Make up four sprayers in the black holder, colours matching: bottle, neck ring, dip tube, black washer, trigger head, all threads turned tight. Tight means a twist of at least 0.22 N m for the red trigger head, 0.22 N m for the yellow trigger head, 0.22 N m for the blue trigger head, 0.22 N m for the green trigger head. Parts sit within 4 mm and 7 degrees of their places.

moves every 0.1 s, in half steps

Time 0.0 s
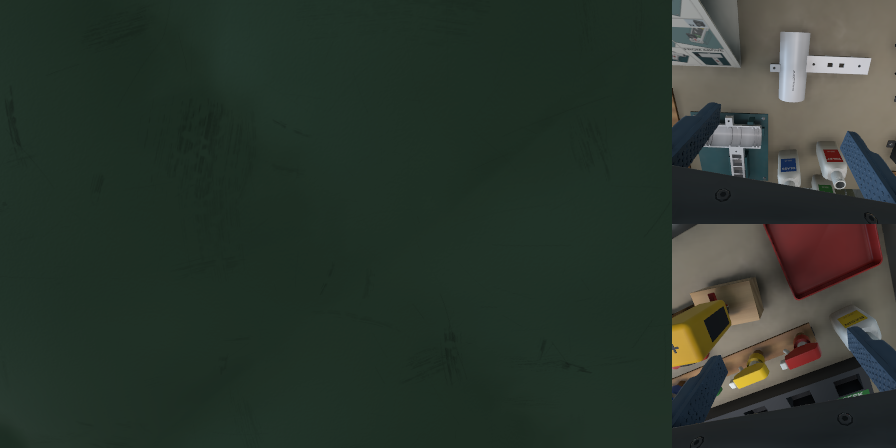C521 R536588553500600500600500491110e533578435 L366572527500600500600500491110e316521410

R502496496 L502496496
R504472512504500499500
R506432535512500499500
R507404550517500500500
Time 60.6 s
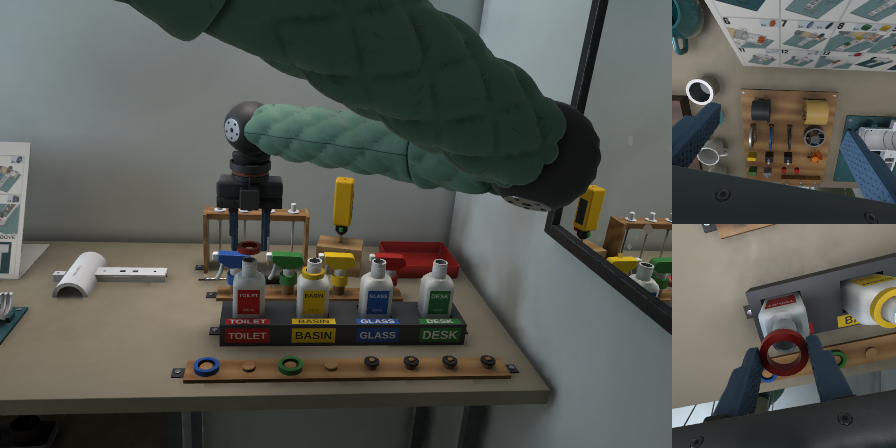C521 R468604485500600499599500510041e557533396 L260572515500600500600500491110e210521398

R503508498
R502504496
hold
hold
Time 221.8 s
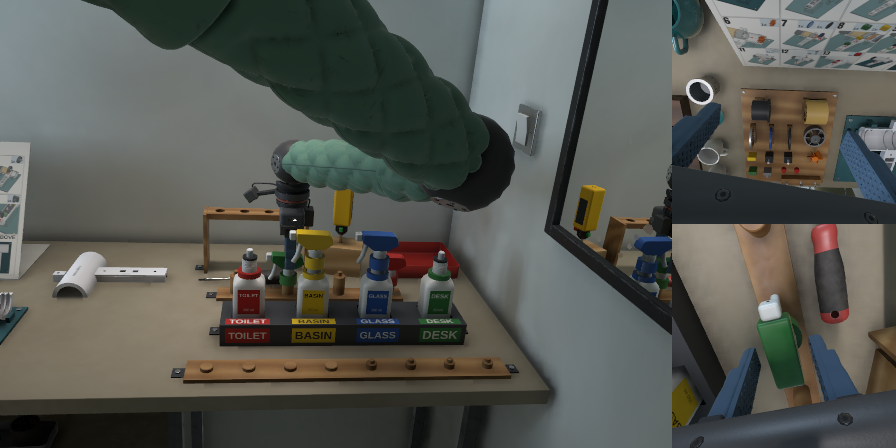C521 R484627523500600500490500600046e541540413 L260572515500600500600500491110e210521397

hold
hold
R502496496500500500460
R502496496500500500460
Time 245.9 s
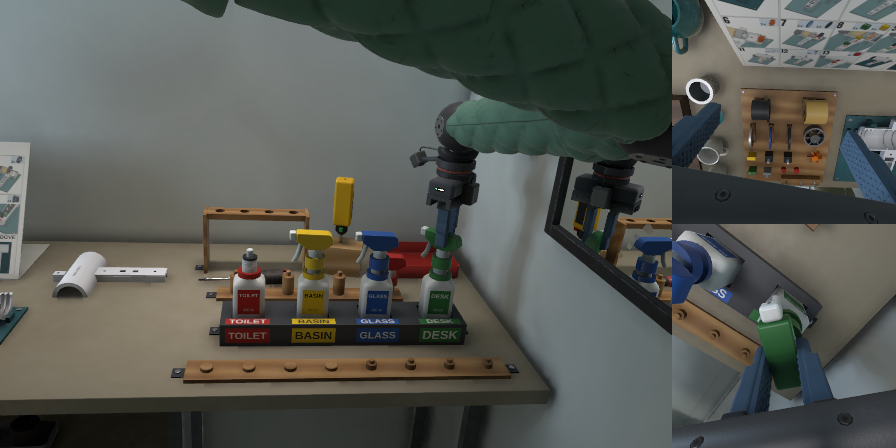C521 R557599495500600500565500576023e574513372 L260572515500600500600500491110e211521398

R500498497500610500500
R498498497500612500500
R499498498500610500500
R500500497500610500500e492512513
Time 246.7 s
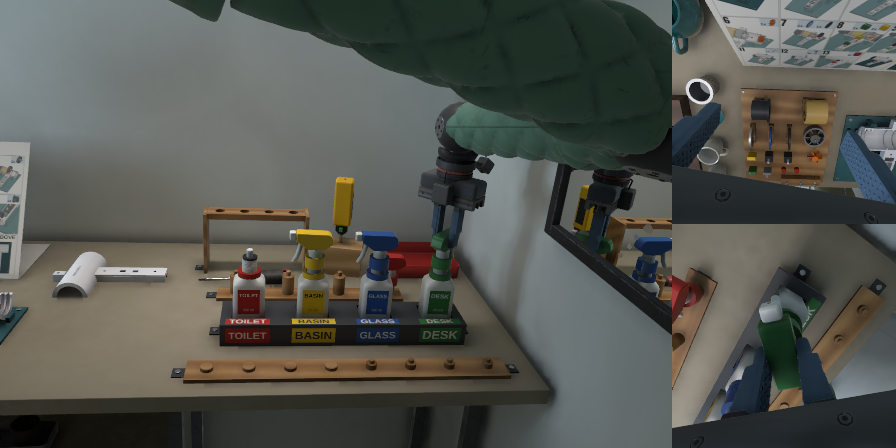C521 R557599495500600500577500436023e573517371 L260572515500600500600500491110e211521398

R499498496500604500517
R500498497500564500500
R499498498500522500500
R499498498
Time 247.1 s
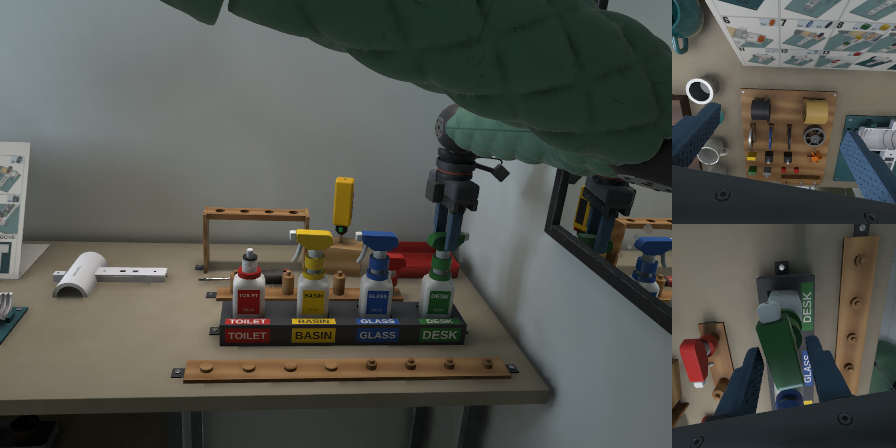C521 R557599495500600500527500404040e573518371 L260572515500600500600500491110e211521398

R499492498500496500500
R500468497500484500500e499490513
R500448497500464500500
R500456497500432500500
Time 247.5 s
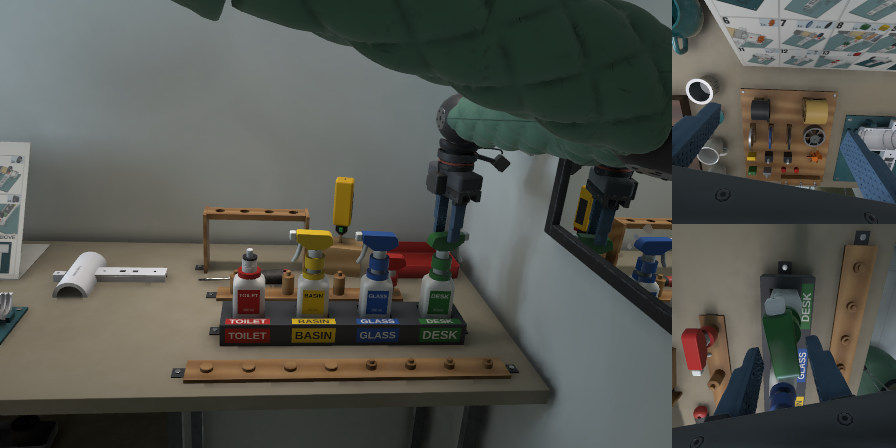C521 R557594495500600500539500408040e574515370 L261572515500600500600500491110e211521398

R498480497500406500500
R498494497500396500500
R499498498500396500500
R502498499500394500500e496498518
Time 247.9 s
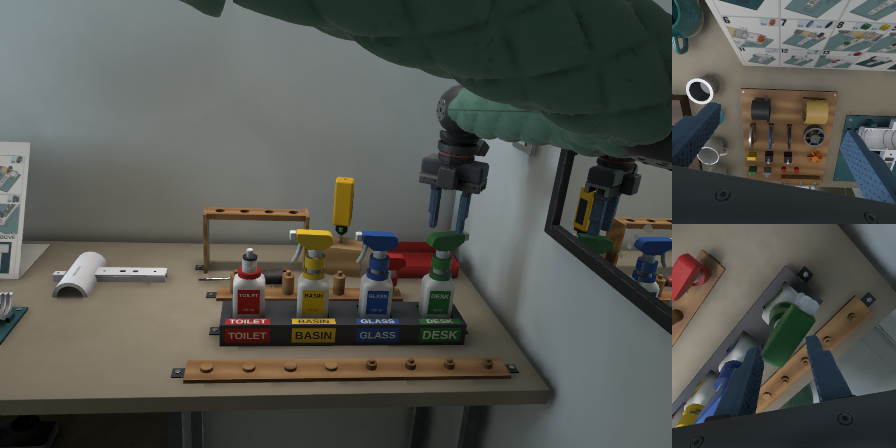C521 R557592494500600500587500450040e574513370 L260572515500600500600500491110e211521398

R500496497500392500500
R500496497500394500500
R499496498500392500500
R499496498500394500500
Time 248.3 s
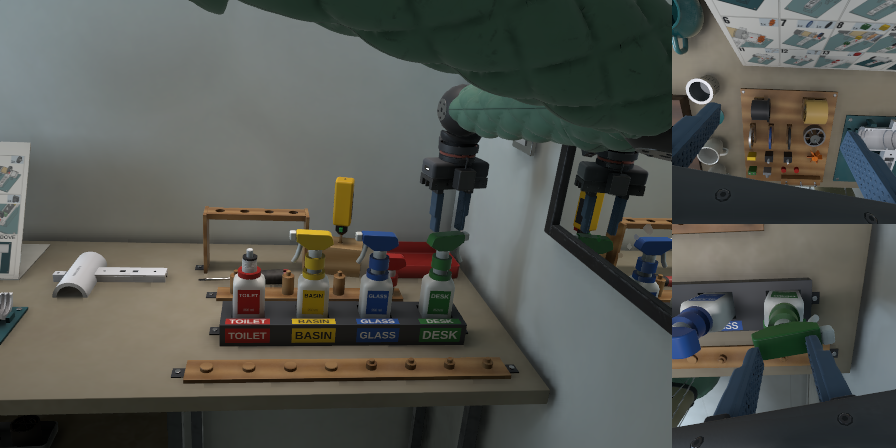C521 R557592495500600500592500539040e575512371 L260572515500600500600500491110e211521398

R498498497500394500500
R498498497500394500500e496498515
R499498498500392500500
R502498499500392500500
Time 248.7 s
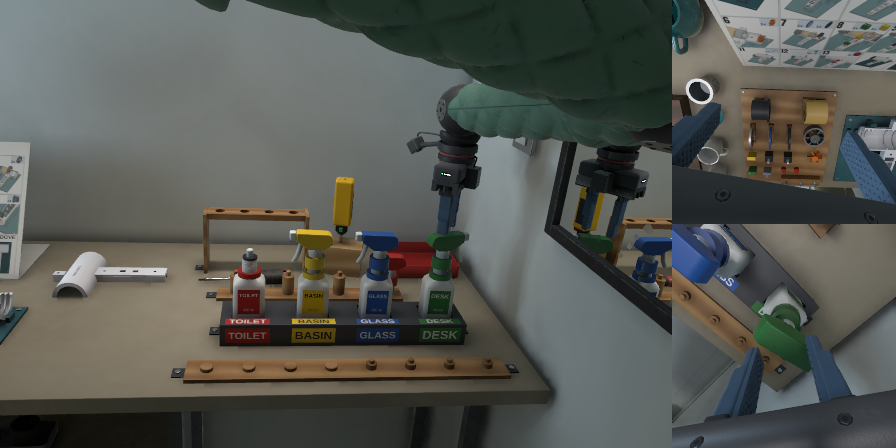C521 R557592495500600500535500594040e575510371 L260572515500600500600500491110e211521398

R500504497500398500500
R499526496501424502500
R498544497500450500500
R499534498502476499500
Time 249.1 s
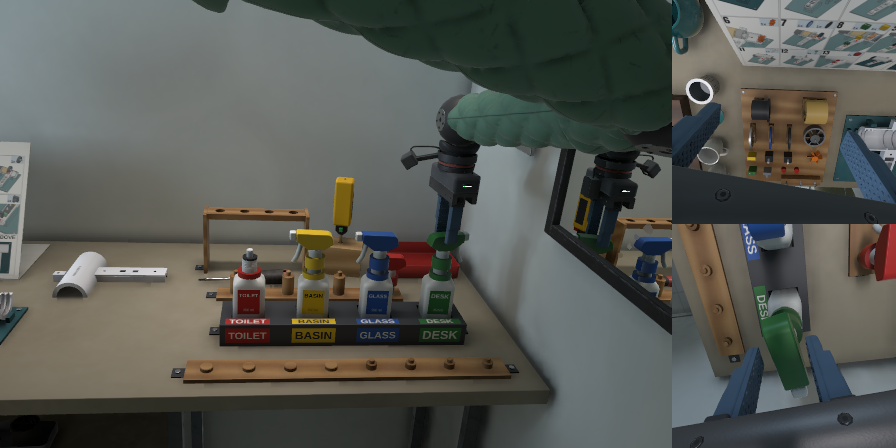C521 R557597494500600499477501597040e574512372 L260572515500600500600500491110e211521398

R500512500502496499460
R502500496500524500500
R499498496500550500500e493508515
R499496498500576500500
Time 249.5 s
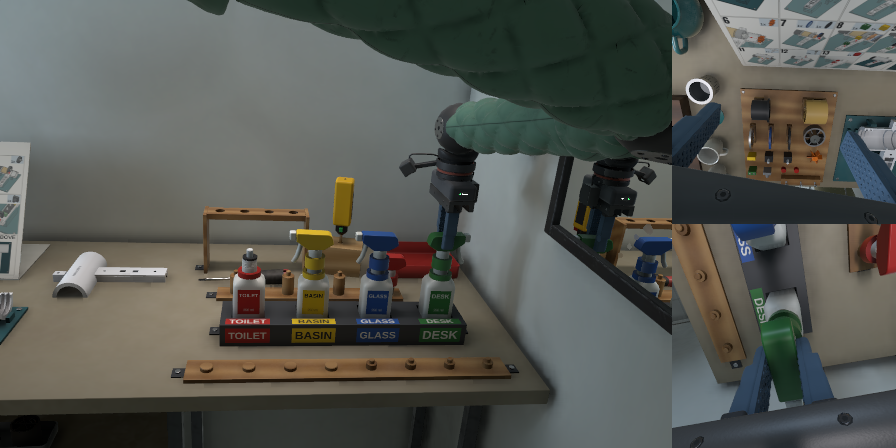C521 R557600494500600500486500599023e574512372 L261572515500600500600500491110e211521398

R499496498500596500500
R499496498500604500500
R500498497500604500500e492512513
R500498497500608500500
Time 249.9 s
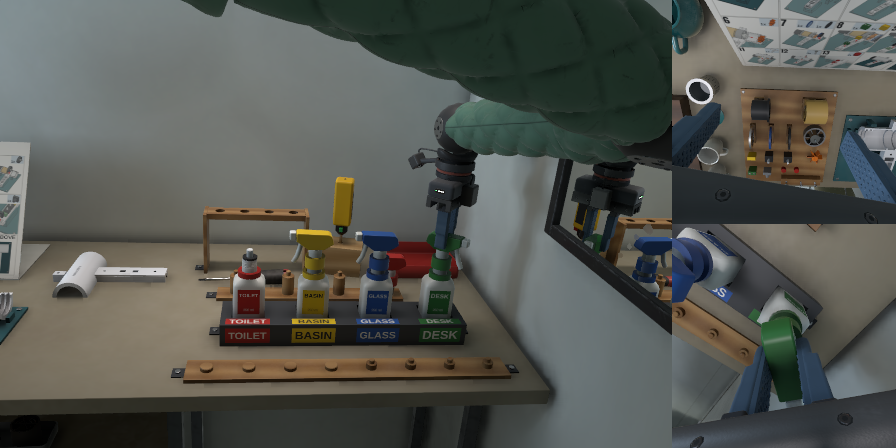C521 R557600495500600500563500577023e574514372 L260572515500600500600500491110e211521398

R500496497500604500500
R499496498500608500500
R500498497500608500500
R500498497500606500500e492514513
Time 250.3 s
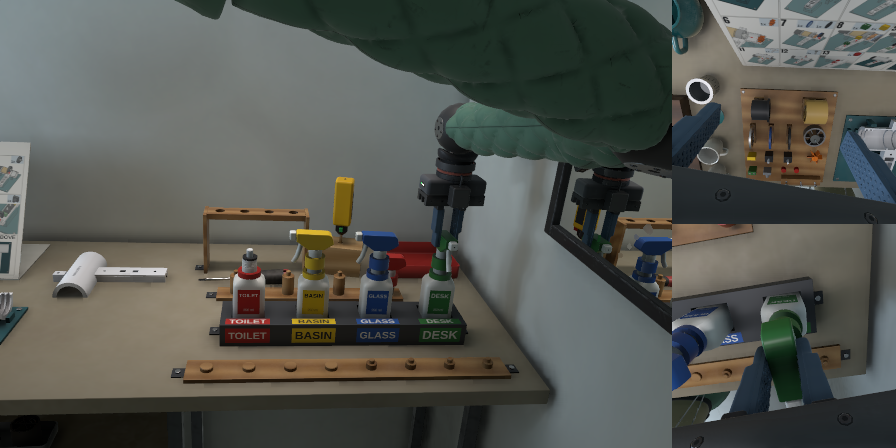C521 R557600495500600500600500508023e573516371 L260572515500600500600500491110e211521398

R499496498500604500500
R499496498500604500500
R498498497500606500500
R499498496500608500500
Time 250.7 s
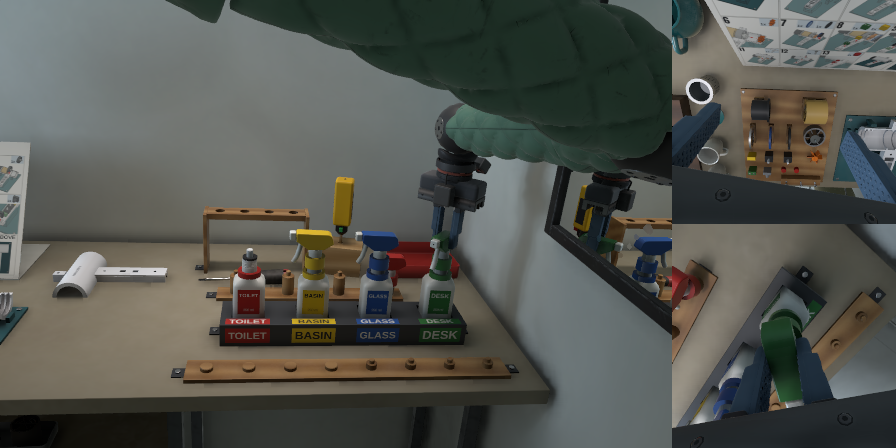C521 R557600495500600500582500442023e573517371 L260572515500600500600500491110e211521398

R500496497500600500500e492512513
R500496497500566500500
R499496498500532500500
R499498498500518500500
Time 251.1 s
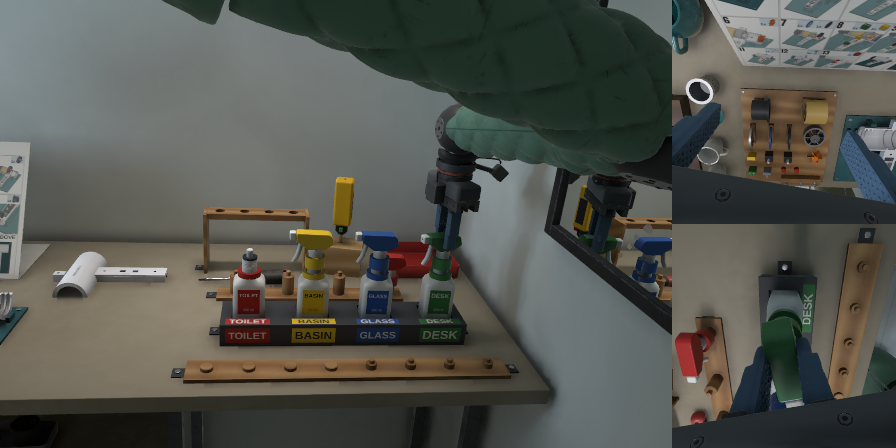C521 R557600494500600500534500406023e573518371 L260572515500600500600500491110e211521398

R499498498500514500500
R498498497500514500500
R498496497500514500500
R500496497500514500500
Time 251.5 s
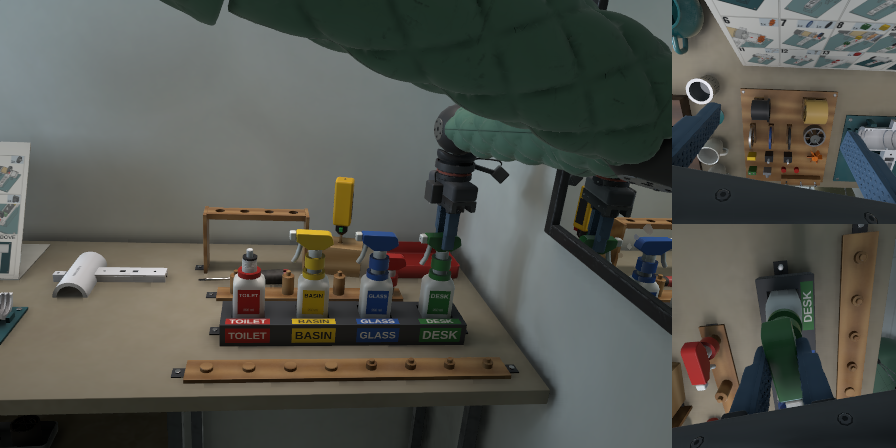C521 R557600494500600500522500403023e573518371 L260572515500600500600500491110e211521398

R500496497500514500500
R500496497500514500500
R500496497500514500500
R500496497500514500500
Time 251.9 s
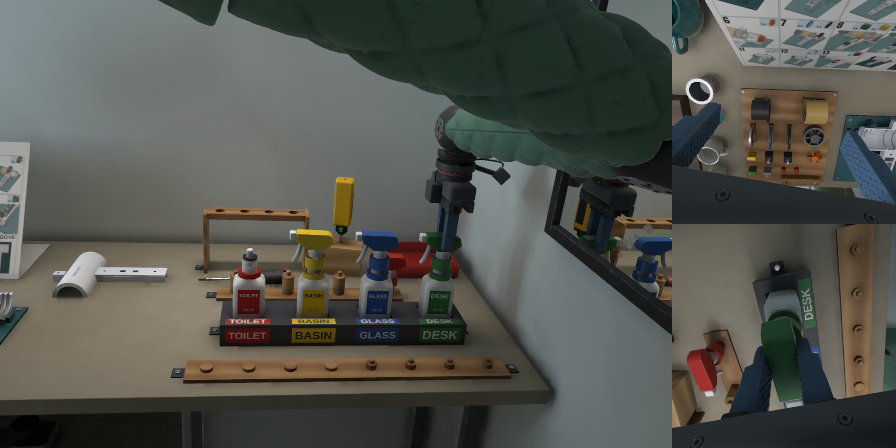C521 R557600494500600500513500401023e573519370 L260572515500600500600500491110e211521398

R499496498500514500500
R499496498500512500500
R500496497500496500500
hold
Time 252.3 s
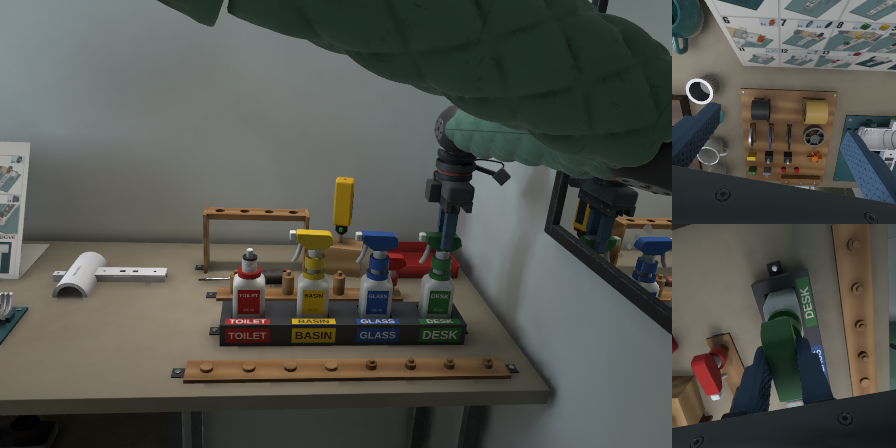C521 R557600494500600500508500400023e573519370 L260572515500600500600500491110e211521398

hold
hold
hold
R499498498500500500519
hold
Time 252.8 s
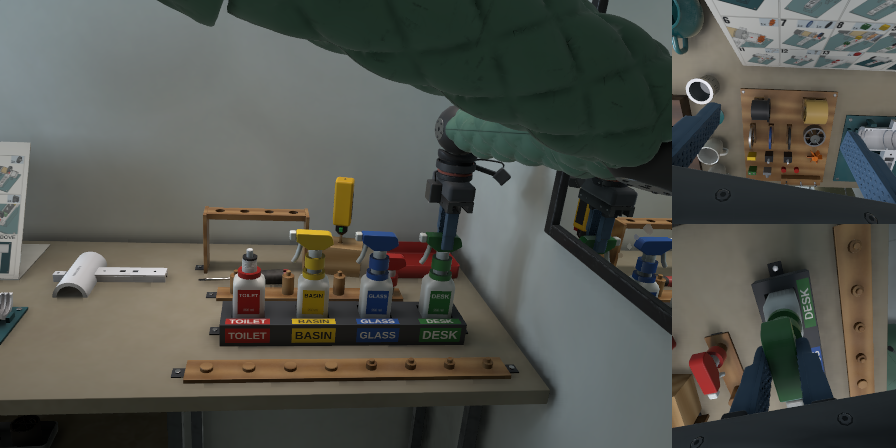C521 R557600494500600500510500401023e573519370 L260572515500600500600500491110e211521398

hold
hold
R498482497500494500500
R498456497500478500500
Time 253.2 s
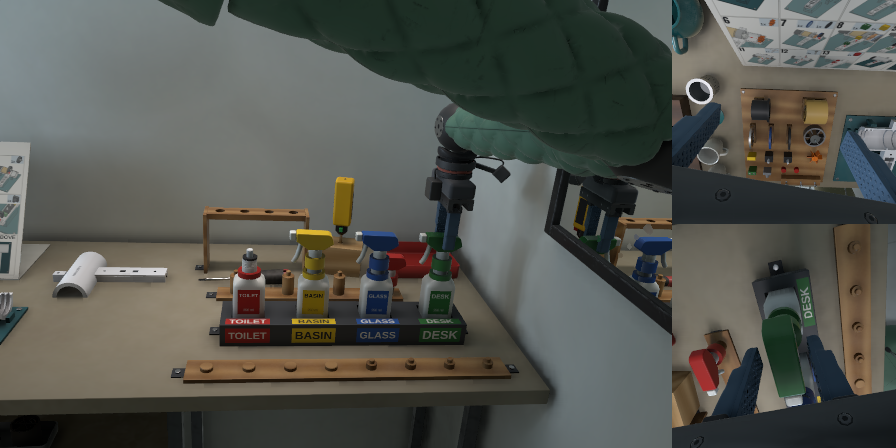C521 R557598494500600500514500401042e573519370 L260572515500600500600500491110e211521398

R500448497502452499500
R500468497500420500500
R500486497500400500500
R499494498500392500500
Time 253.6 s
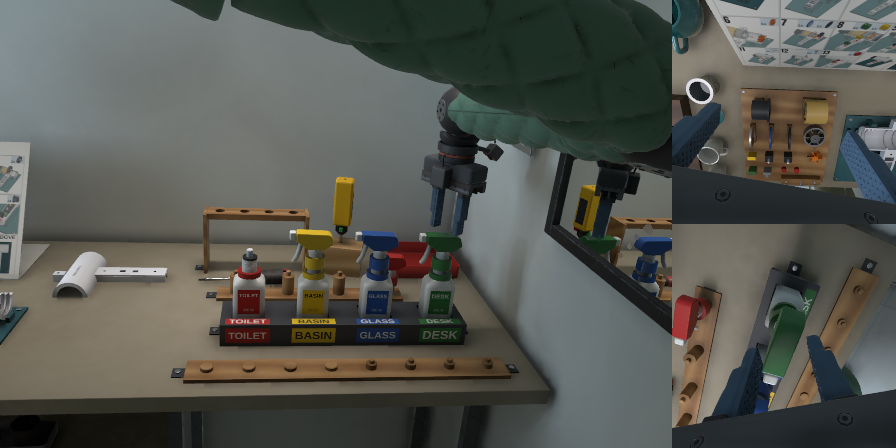C521 R557592494500600500570500428042e574515370 L260572515500600500600500491110e211521398

R499494498500390500500e496498515
R500494497500390500500
R500494497500392500500
R499494498500390500500
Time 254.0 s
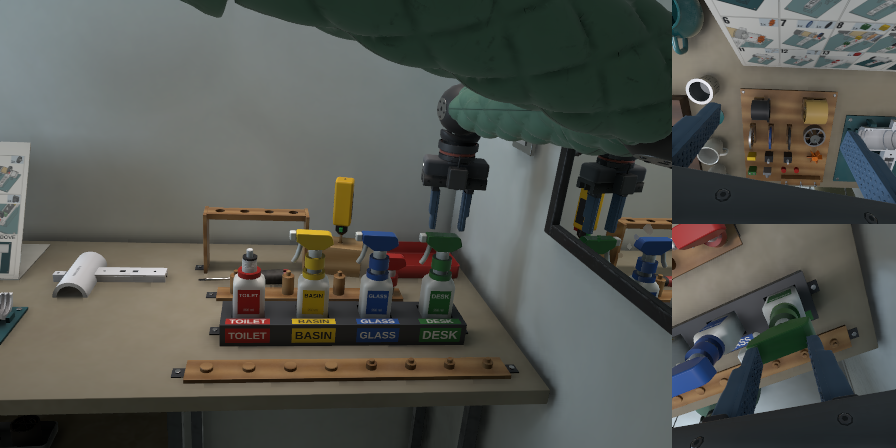C521 R557591495500600500600500503042e575513370 L260572515500600500600500491110e211521398

R500494497500390500500e496498518
R500496497500388500500
R497490502500404500504
R489484513500434500500
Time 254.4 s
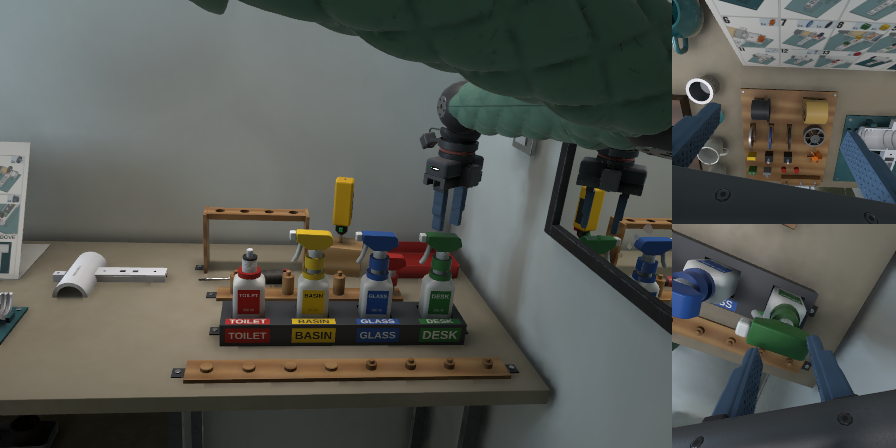C521 R557590495500600500571500570046e575511371 L260572515500600500600500491110e211521398

R479480535500452500500
R461482566500460500500
R452494587500462500500e455532600
R449512592500462500500
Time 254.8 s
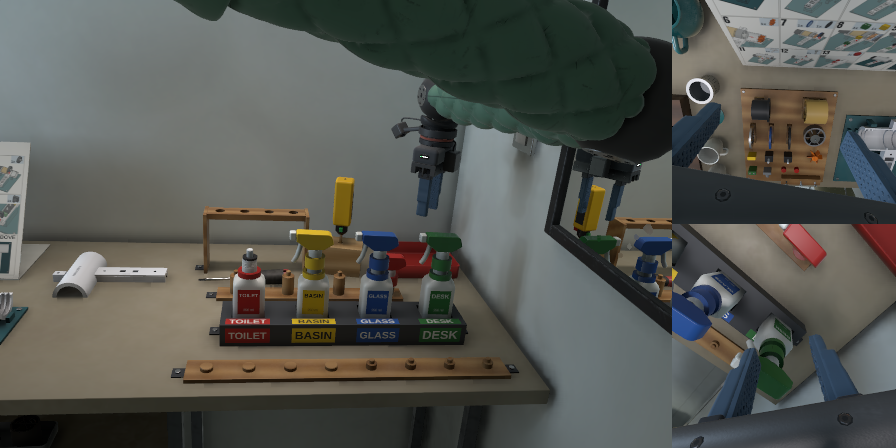C521 R548589511499600499546501589046e569515384 L260572515500600500600500491110e211521398

R449532589502462499500
R455554578502462499500
R467570559502462499500
R477584539502462499500
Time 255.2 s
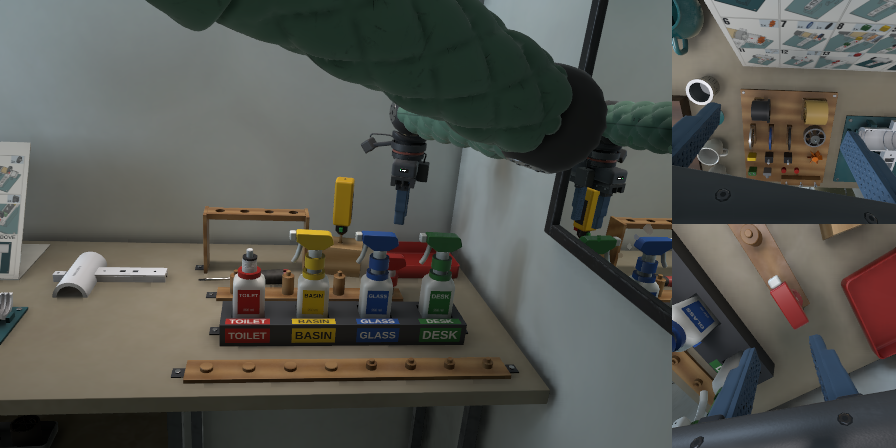C521 R539602527500600499518501598046e558523401 L260572515500600500600500491110e210521398

R487582522502462499500
R496558508502462499500
R502534499500468500500
R502520496501480502500
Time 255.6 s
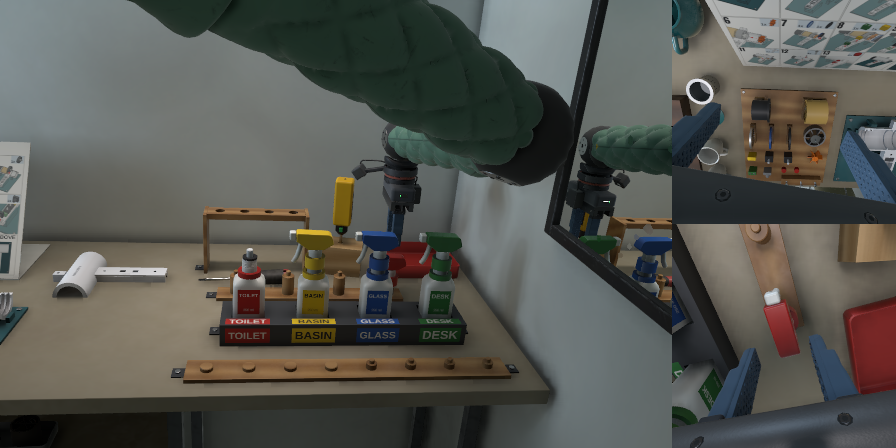C521 R538614529500600499493501600046e553529406 L260572515500600500600500491110e210521397

R502512496501490502500
R500506497502496499500
hold
hold
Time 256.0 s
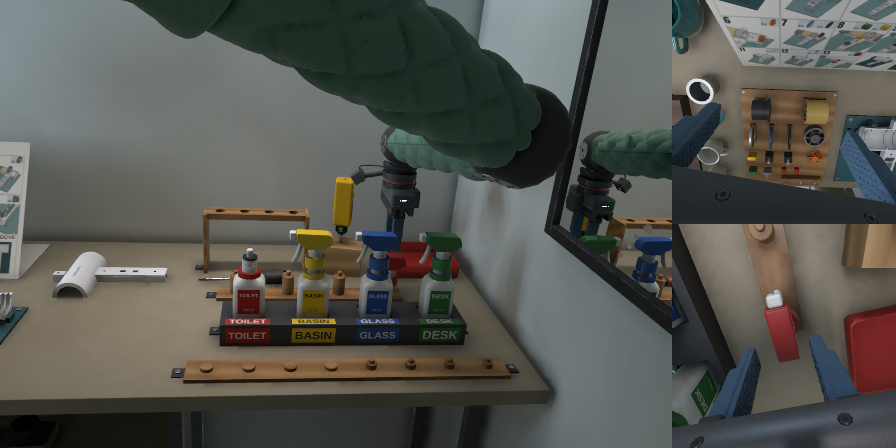C521 R538615529500600500489500599046e552529406 L260572515500600500600500491110e210521397

R503498498
hold
hold
hold
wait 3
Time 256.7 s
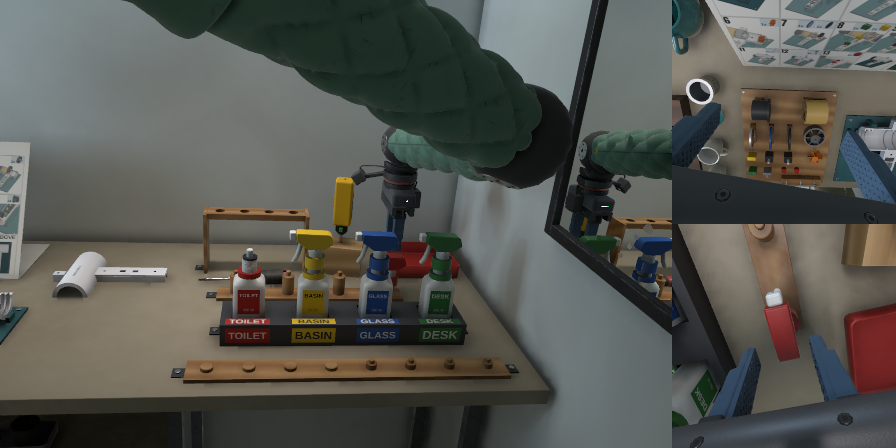C521 R538615529500600500490500599046e552529406 L260572515500600500600500491110e210521397

R503514498
R503532498e476514525
R502544499e472518526
R500546497
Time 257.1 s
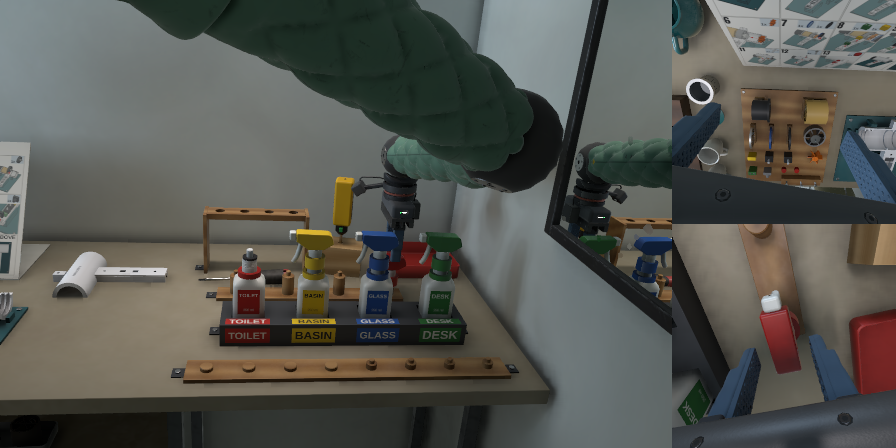C521 R538623529500600500490500599046e550531407 L260572515500600500600500491110e210521397

R500534497
R500516497
R500502497
R502500496
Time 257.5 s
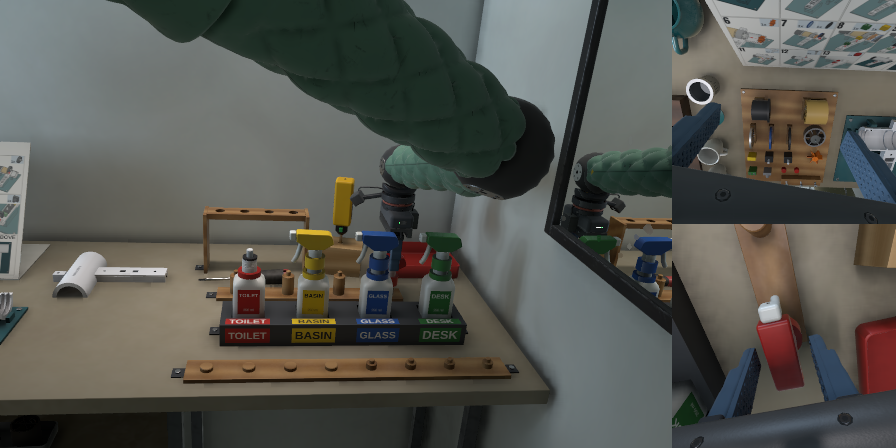C521 R538627529500600500490500599046e549533407 L260572515500600500600500491110e210521397

hold
R502498499500500500460
R500496500500500500460
R500496497501500502460
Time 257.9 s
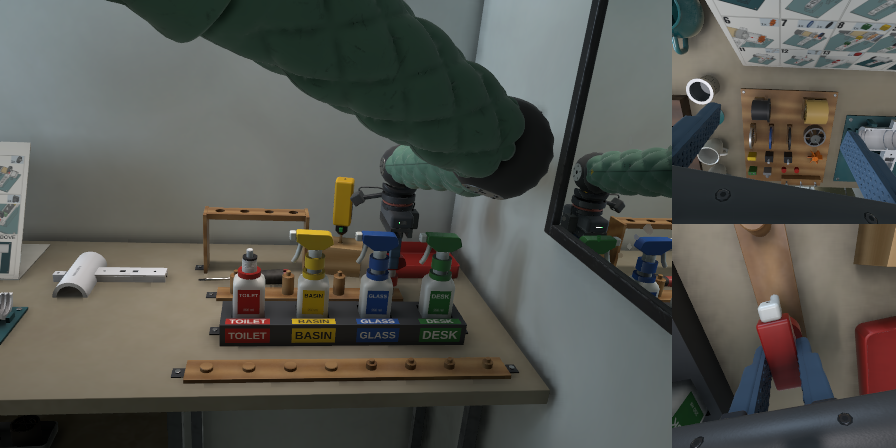C521 R538627529500600500490500599023e549533408 L260572515500600500600500491110e210521397

R500498497
R500496497
R500480497
R500462497
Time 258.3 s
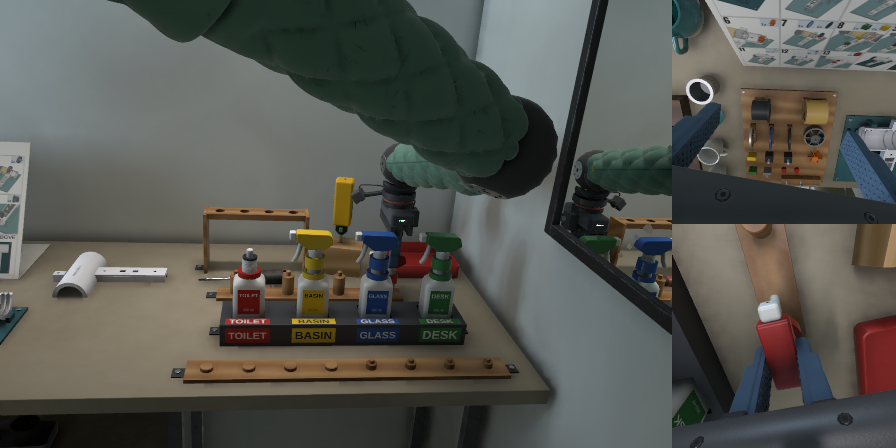C521 R538624529500600500490500599023e549533407 L260572515500600500600500491110e210521397

R488438491
R471422481500498500500
R448422473498496501500
R429426468498494501500e512480499
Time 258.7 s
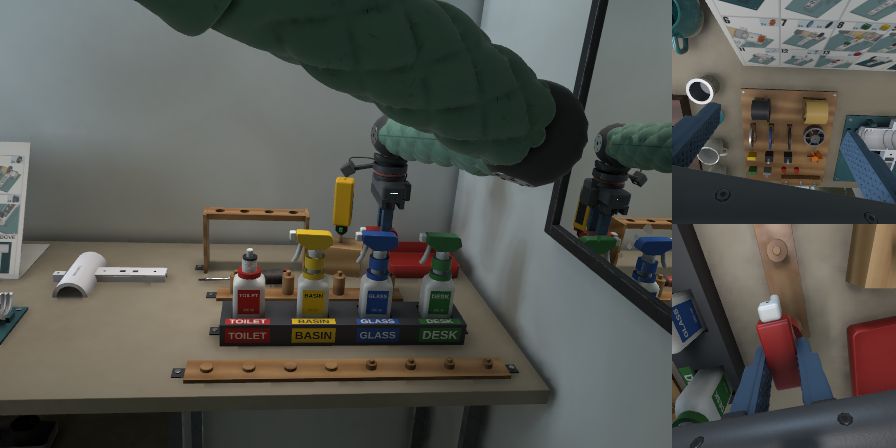C521 R532611526500600500488500599023e555528403 L260572515500600500600500491110e210521397

R418436469500494500500e505486506
R410440472500494500500e497494510
R403446472498496501500e490498517
R404450474498496501500e488498521
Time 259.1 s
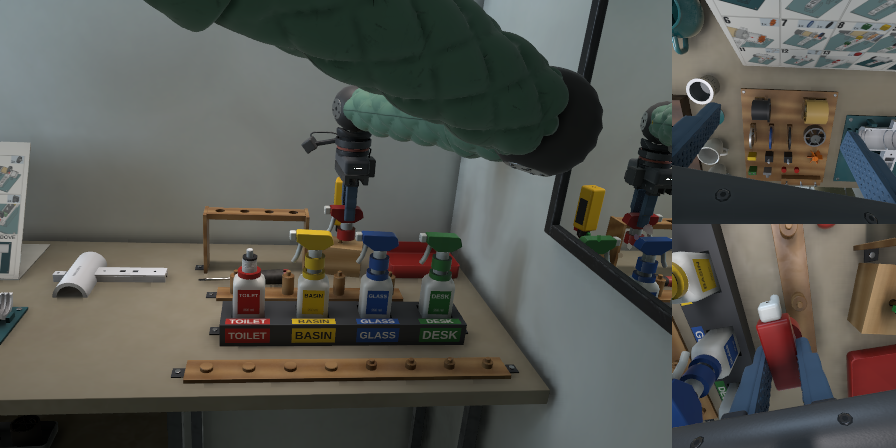C521 R510597519500600500484500599023e557524401 L260572515500600500600500491110e210521397

R405452473498494501500
R405452468498494501500
R407454461500496500500
R410456455500496500500
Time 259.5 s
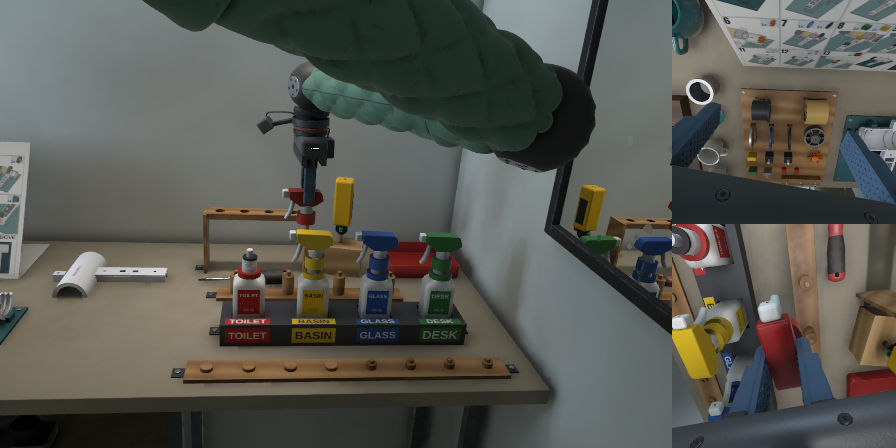C521 R492588513500600500481500598023e556524403 L260572515500600500600500491110e210521398

R414456444500494503500
R423462435500494503500
R431466419498494501500
R446474413498494501500
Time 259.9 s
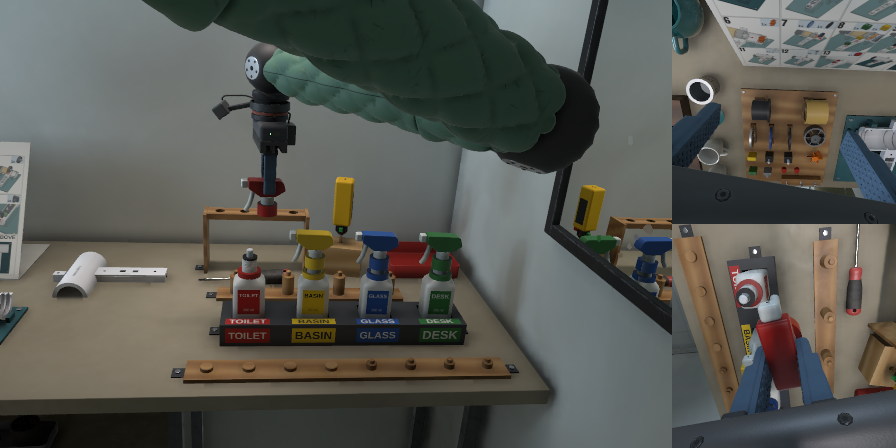C521 R474580499500600500476500597023e557524402 L260572515500600500600500491110e210521397

R464486420
R477498435500496500500e508500487
R490506463
R499510486498498501500
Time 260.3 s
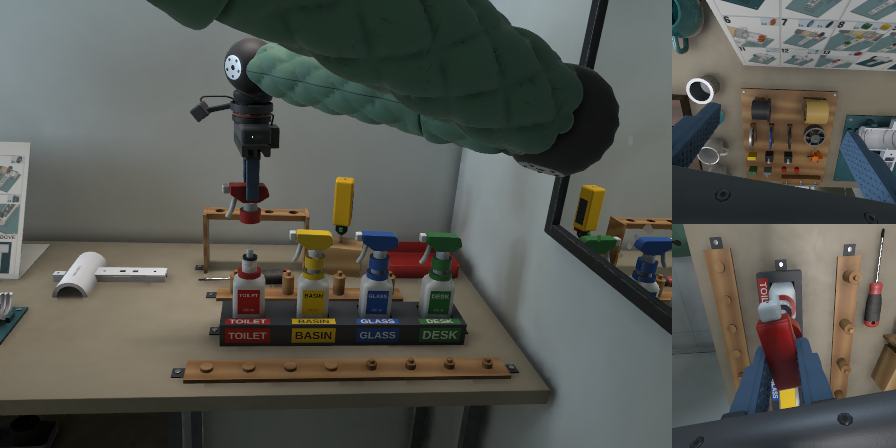C521 R468579485500600500473500596023e560523398 L260572515500600500600500491110e210521398

R502510496
R502506499
hold
hold
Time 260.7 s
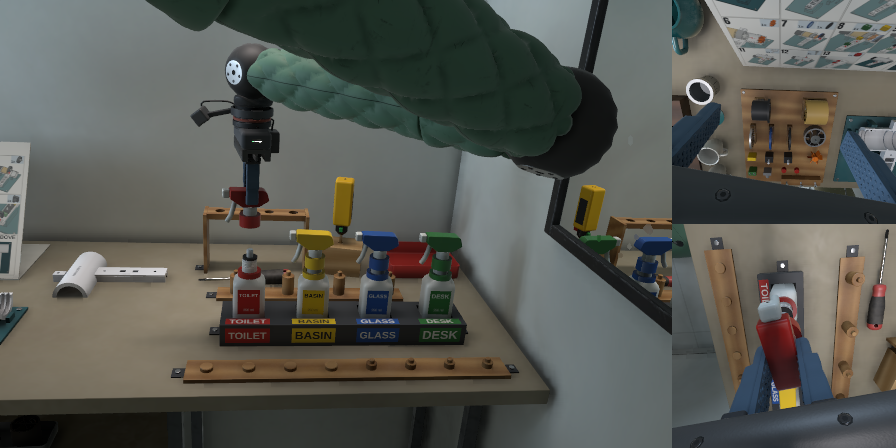C521 R468581485500600499473500596023e560524398 L260572515500600500600500491110e211521398

hold
hold
R503518498
R503540498
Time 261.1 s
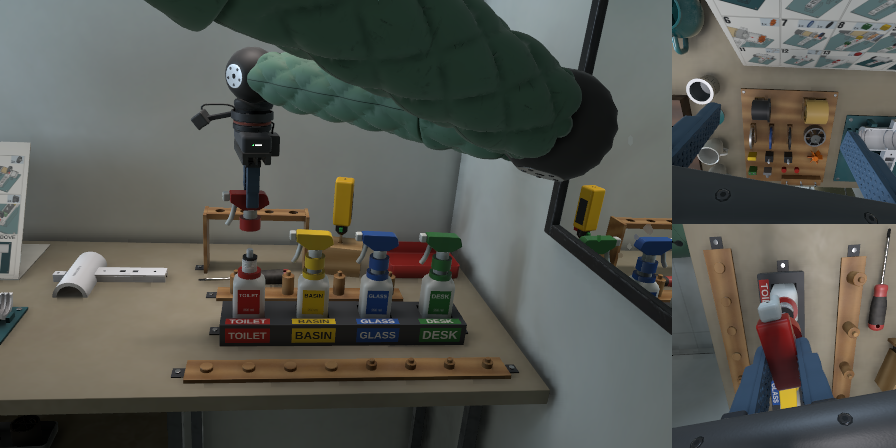C521 R468583485500600499473501596023e560524397 L260572515500600500600500491110e210521398

R503552498
R503554498
R502542496
R500526497
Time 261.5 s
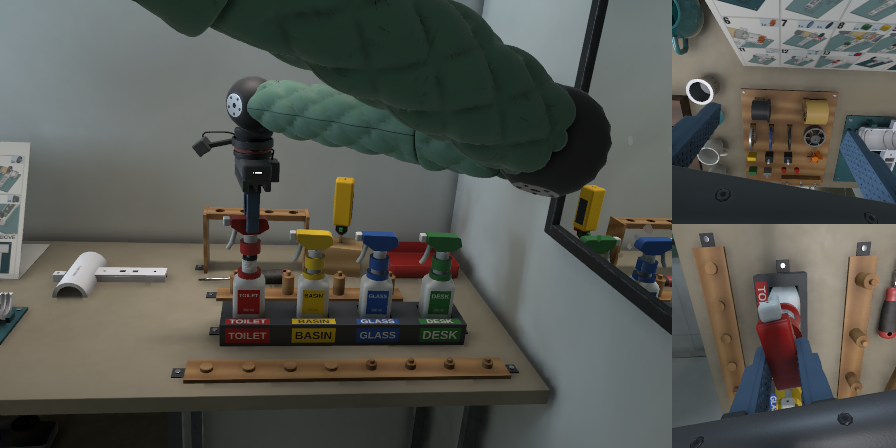C521 R468594485500600499473500596023e558529396 L260572515500600500600500491110e210521398

R500516497
R500512497
R502508499
R502506499
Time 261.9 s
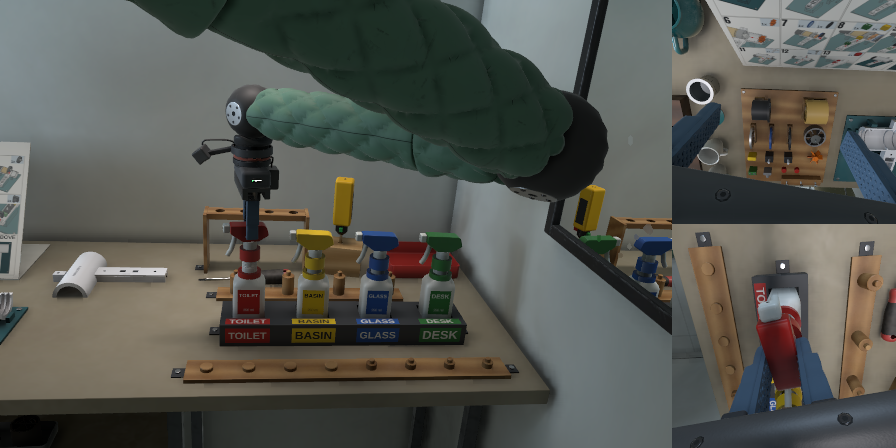C521 R468597485500600499473500596023e558530396 L260572515500600500600500491110e210521398

R502504496
R502504496
hold
hold
hold
